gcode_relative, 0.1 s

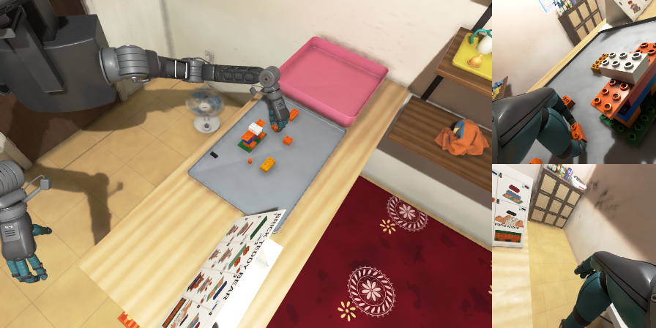R 636 10 1011, 0 0 -100, 100 0 0, 96, tips 15 -12 123, 21 106 124, 4 106 125, -13 107 122. L 162 779 804, 0 0 -100, -93 -37 0, 15, tips 15 -25 124, 15 -66 125, 6 -43 72, -10 -40 65. Base. Camera 950 424 1781, -53 16 -83, 21 98 5

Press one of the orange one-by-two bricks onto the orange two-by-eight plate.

T2 G91 G1 X0.0 Y0.0 Z0.0 A0.0 B0.0 C0.0 S0.0
T2 M100 (thumb) -0.2 -2.4 -0.1
T2 M100 (index) -0.1 1.8 -0.4
T2 M100 (middle) 0.1 -0.1 -1.6
T2 M100 (ring) 0.0 -0.1 -1.7
